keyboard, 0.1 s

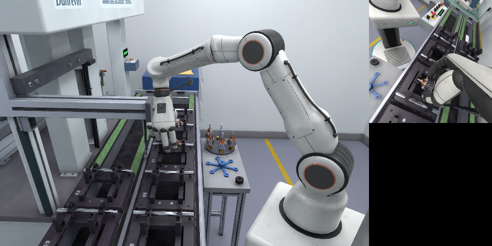R -43 510 861, 13 96 26, -4 27 -96, 54, tips 21 29 176, 34 104 178, 9 105 178, -14 57 94, -31 55 85. Base. Camera 1494, 0 44 90, 100 -1 0

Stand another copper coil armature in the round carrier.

> f1 x19 thumb 0 3 0 middle 0 -3 0
